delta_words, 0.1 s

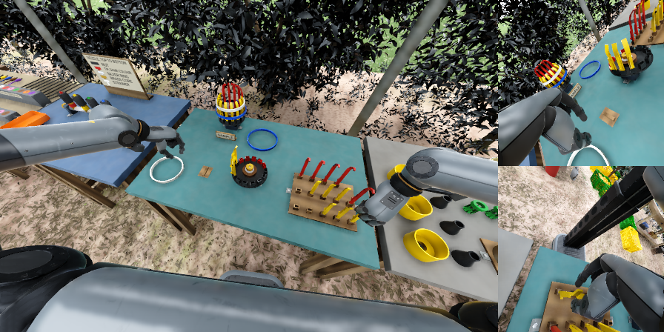R 372 502 204, 9 94 32, -67 30 -68, 11, tips 16 27 123, 25 65 124, 6 44 75, -13 40 67. L -278 466 421, 0 100 -1, -64 0 -77, 10, tips 17 -27 124, 25 -65 125, 6 -44 75, -13 -40 66. Base. Camera 619, 0 79 61, 100 0 0

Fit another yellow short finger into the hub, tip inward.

R down 1 close 1t500500500i500500500m500500500r500500500 L right 0t500500500i500500500m500500500r500500500 B500500500
